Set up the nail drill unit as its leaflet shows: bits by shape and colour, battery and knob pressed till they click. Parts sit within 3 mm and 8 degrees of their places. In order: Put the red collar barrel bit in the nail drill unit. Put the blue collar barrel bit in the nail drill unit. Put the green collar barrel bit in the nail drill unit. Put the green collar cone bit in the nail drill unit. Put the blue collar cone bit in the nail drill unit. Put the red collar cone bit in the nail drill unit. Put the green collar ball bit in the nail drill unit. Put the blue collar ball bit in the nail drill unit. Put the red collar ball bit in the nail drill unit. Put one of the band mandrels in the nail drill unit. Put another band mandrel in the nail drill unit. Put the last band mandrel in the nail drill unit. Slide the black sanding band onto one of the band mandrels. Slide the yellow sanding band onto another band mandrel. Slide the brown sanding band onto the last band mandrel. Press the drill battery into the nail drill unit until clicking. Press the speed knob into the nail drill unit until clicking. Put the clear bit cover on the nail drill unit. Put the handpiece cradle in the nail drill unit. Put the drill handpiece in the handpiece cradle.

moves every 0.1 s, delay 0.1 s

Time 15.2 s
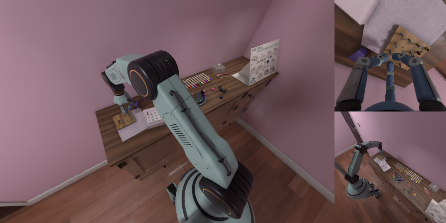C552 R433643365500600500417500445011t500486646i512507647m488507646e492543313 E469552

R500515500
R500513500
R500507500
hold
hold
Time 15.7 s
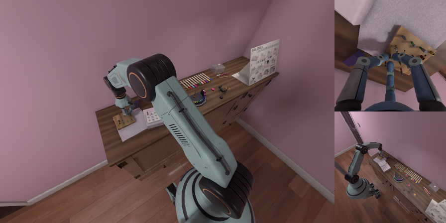C552 R433649365500600500417500445011t500486646i512507647m488507646e490545314 E469552

Rt500504501i495497500m504498501
R500501500
Rt500505500i495497499m504498500
Rt500506499i494497499m505497499
Rt500503499i496498498m504498498
Rt500505497i492496495m508495495
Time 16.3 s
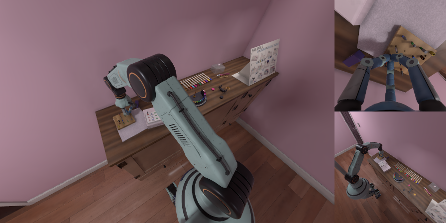C552 R433649365500600500417500445003t500491647i508505648m491505648e490545314 E469552

Rt500508495i489493492m512493492
Ri488493492m512493492
R500495500t500509495i489494493
R500486500
R500474500
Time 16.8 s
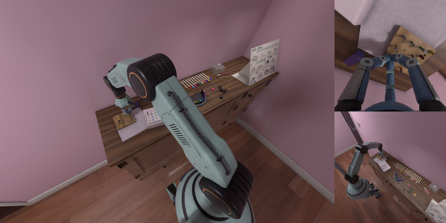C552 R433648365500600500417500445001t500491646i507504646m492505646e491545314 E469552

R500462500
R507457499500501500500
R520457498500502500500
R536467496500503500500
R551481494499503499500
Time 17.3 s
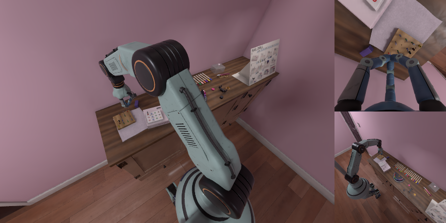C552 R439627365499600501416500446001t500491646i507504646m492505646e497536309 E469552

R559493493499503499500
R561496493499503499500
R554501494500503499500
R542512495500502499500
R528520497
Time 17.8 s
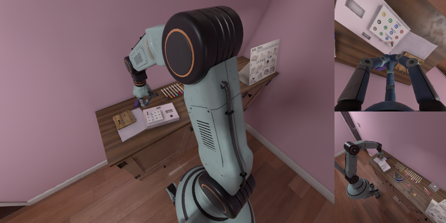C552 R470626362499600500413500451001t500491646i507504646m492505646e516520301 E469552

R512522499
R502517500
R499508500
hold
hold
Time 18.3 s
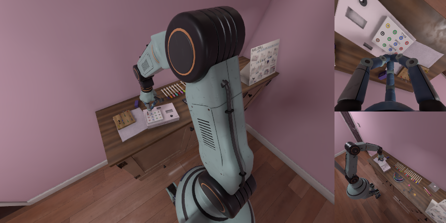C552 R474633361500600500413500451001t500491646i507504646m492505646e516521303 E469552

hold
R500501500
R500504500
R500506500
R500506500
R500505499
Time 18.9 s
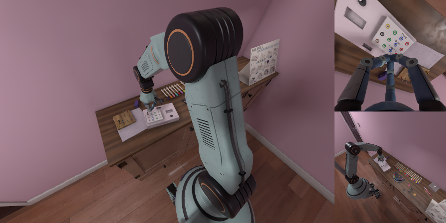C552 R474635361500600500413500451001t500491646i507504646m492505646e515522303 E469552

R500505499
R500505500
R500505501
R500505500
R500505500
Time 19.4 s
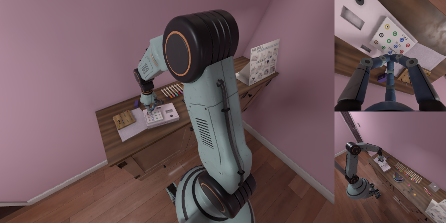C552 R474637361500600500413500451001t500491646i507504646m492505646e514523304 E469552

R500505500i489495494m511492493
R500505500
R500505500
R500504500
hold
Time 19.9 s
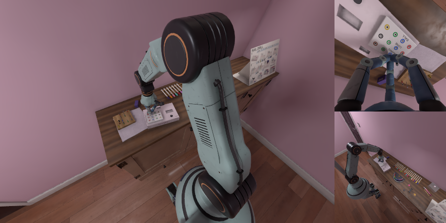C552 R474640361500600500413500451001t500491646i507504646m492504646e514524305 E469552

hold
hold
Rt500504498i495497497m506496497
Rt500501500i499500500m501500500
Rt500498500i502501500m498501500
Rt500496500i504502500m496502500
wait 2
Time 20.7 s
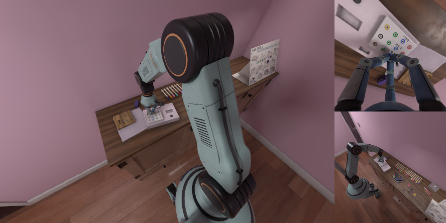C552 R474640361500600500413500451007t500488647i510505646m489506647e514524306 E469552

Ri502501500
hold
R500495500
R500486500
R494478498500498500500
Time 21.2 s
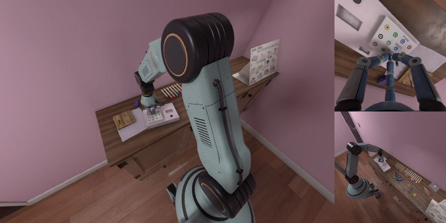C552 R474640361500600500413500451011t500487647i512507646m488507647e514523305 E469552

R483475494500495500500
R469481490500491500500
R457493486500487500500
R449502484499484500500
R447504483499482500500
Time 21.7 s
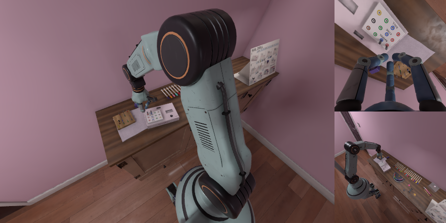C552 R461630357500600501420501441011t500486647i512507646m488507647e511522301 E469552

R448505483500482500500
R448505482500483501500
R455511485500485501500
R468520490500489501500
R481525494500493501500
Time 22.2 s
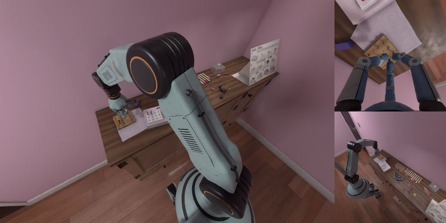C552 R433635347501600500444501417011t500486647i512507646m488507647e494533302 E469552

R493522497500496501500
R499515499
hold
hold
hold
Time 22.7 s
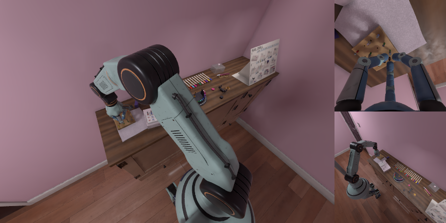C552 R429643346500600500448500414011t500486647i512507646m488507647e491536303 E469552

R500507501
R500514501
R500516501
R500513500
R500507500
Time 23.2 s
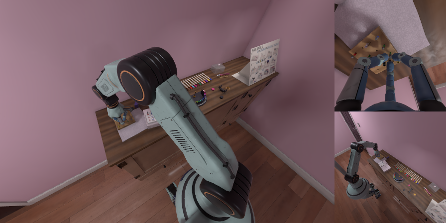C552 R429648346500600500448500414011t500486647i512507646m488507647e490538305 E469552

hold
R500500500
hold
Rt500505500i496498500m505497500
hold
Rt500505500i496498500m505497500
Rt500505500i495497500m506497499
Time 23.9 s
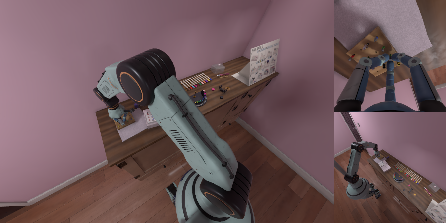C552 R429649346500600500448500414006t500490647i510506647m490505647e489539305 E469552

Rt500503498i496498498m505498497
Rt500506496i492496495m509495494
Rt500508494i488493491m512493491
Ri489494493m512493493
R500499500t500508496m511494493
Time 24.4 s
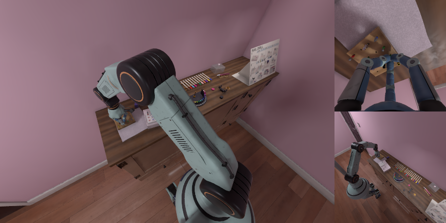C552 R429649346500600500448500414001t500492646i508504646m492504646e489539305 E469552

R500491500
R500481500
R500469500500501500500
R502460501500503500500
R512457504500506500500
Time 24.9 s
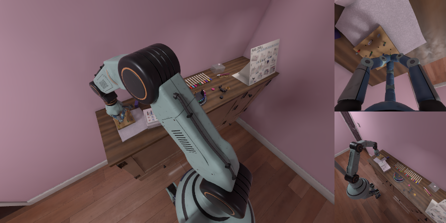C552 R429637346500600500447500415001t500492646i508504646m492504646e493534302 E469552

R525460508500509500500
R541475513499512500500
R552489517499513499500
R557495519500513499500
R557496519500513499500
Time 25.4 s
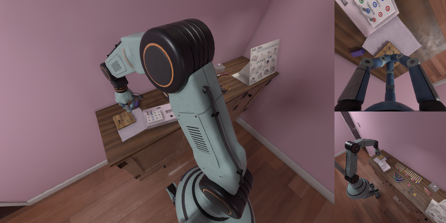C552 R448625353499600500432500427001t500492646i508504646m492504646e505525300 E469552

R558497519500513499500
R556499518500512499500
R546508515500509499500
R533518511500506499500
R517522506500503499500
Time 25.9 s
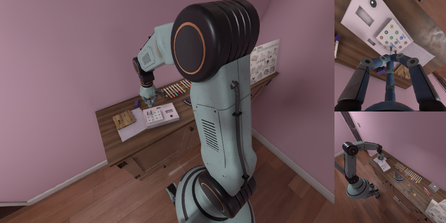C552 R478627363500600500418500443001t500492646i508504646m492504646e519519301 E469552

R505520502
R500512500
R500504500
R500500500
hold
hold
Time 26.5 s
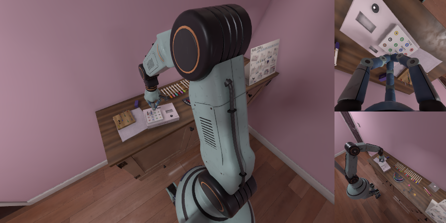C552 R479633363500600500417500444001t500492646i508504646m492504646e518521303 E469552

R500502500
R500505500
R500506500
R500506500
R500506500
R500506500
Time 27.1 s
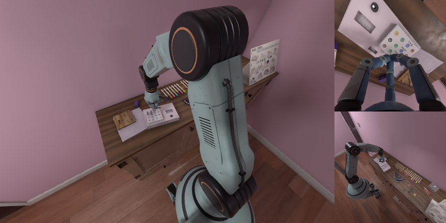C552 R479635363500600500417500444001t500492646i508504646m492504646e517522304 E469552

R500505500
R500505500
R500505500
R500505500
R500505500
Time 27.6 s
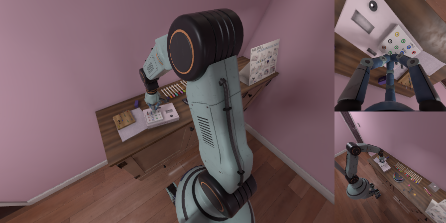C552 R479638363500600500417500444001t500492646i508504646m492504646e516522305 E469552

R500505500
R500505500
hold
hold
hold
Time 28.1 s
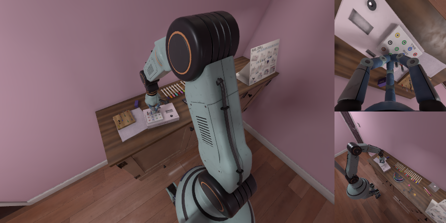C552 R479640363500600500417500444001t500492646i508504646m492504646e516523306 E469552

Rt500506497i492496495m508496496
Rt500502499i497499499m503499499
Rt500499500i501501500m499501500
Rt500497500i503501500m497501500
Rt500496500i503502500m497501500
Ri502501500m498501500
Rm498501500
